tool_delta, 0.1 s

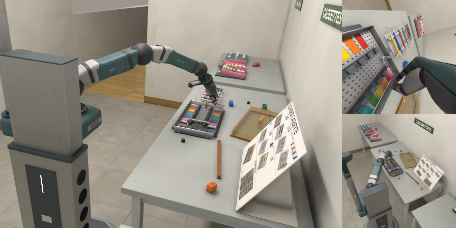R 295 586 1514, 41 88 -25, 38 9 92, 0, tips 15 37 124, 16 57 125, 7 45 62. Base. Camera 656, 3 41 91, 100 -7 0

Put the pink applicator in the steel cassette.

R500500500t501507498i501494497m500500500 B441499520
